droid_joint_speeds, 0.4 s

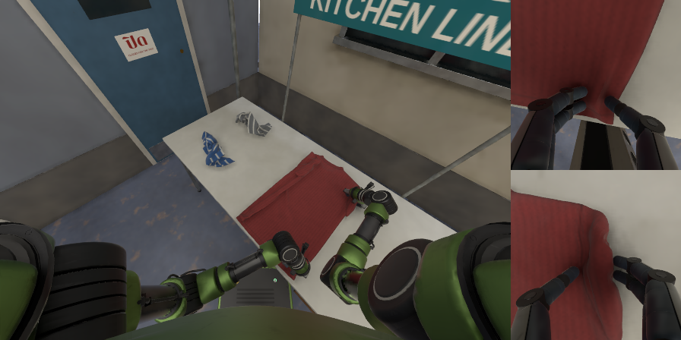R joints 43 5 91 40 -75 81, 495 -522 804, 28 -29 -92, -72 -69 0, 48, tips 0 -33 145, 12 32 146, -12 32 147. L joints -66 -5 104 35 -79 117, 182 -161 798, 2 -2 -100, -62 -79 0, 25, tips 0 21 145, 12 -21 147, -12 -21 146. Torso joints 637. Base. Head 0 55. Camera 104 -2 1633, 57 0 -82, 0 -100 0

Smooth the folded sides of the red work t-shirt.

[0.00, 0.00, 0.00, 0.00, 0.00, 0.00, 0.74, 0.000, 0.015, 0.000, 0.000, -0.014, 0.000, 0.000, -0.014, 0.000, 0.04, -0.02, 0.01, 0.01, -0.02, -0.03, 0.92, 0.000, -0.014, 0.000, 0.000, 0.012, 0.000, 0.000, 0.011, -0.001, 0.000, 0.000, 0.000, 0.000, 0.00, 0.00]
